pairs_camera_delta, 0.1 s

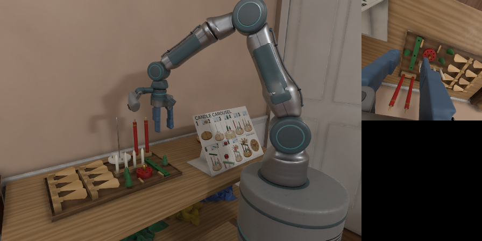R -96 37 933, -4 95 31, -80 15 -58, 50. Base. Camera 507, 0 -97 -25

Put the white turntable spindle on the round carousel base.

position x=-51 y=-22 z=+18 rotation rx=+2.0 ry=-3.3 rz=+0.6 grip=-24
